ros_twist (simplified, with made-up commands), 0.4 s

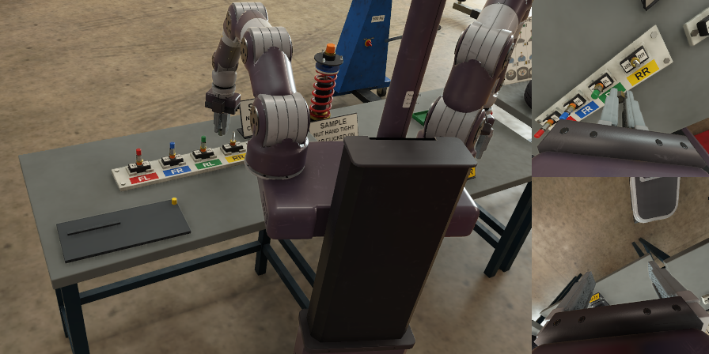R 270 -366 229, 0 0 -100, 0 100 0, 94. L 542 268 123, 0 1 -100, -44 -90 0, 14. Base. Camera -859 378 1013, 78 -15 -60, -12 -99 9

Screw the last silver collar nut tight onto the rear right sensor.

right_twist: {linear: {x: 0.000, y: -0.001, z: 0.000}, angular: {x: 0.00, y: 0.00, z: 0.00}}
right_gripper: {position: 0.094}
left_twist: {linear: {x: 0.079, y: -0.092, z: -0.018}, angular: {x: 0.00, y: 0.00, z: 0.06}}
left_gripper: {position: 0.008}
cmd_vel: {linear: {x: 0.000, y: 0.000}, angular: {z: 0.000}}
